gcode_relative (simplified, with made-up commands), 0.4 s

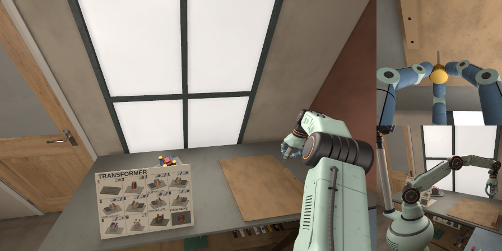R 502 -442 193, -1 0 -100, 50 87 -1, 19, tips 0 -18 146, 15 9 146, -15 9 146. Base. Camera 57 197 734, 84 -11 -53, -13 -99 0

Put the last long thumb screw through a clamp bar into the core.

G91 G1 X0.0 Y0.0 Z0.0 A0.0 B0.0 C0.0 S4.3
M100 (base) 0.0 63.3 0.0
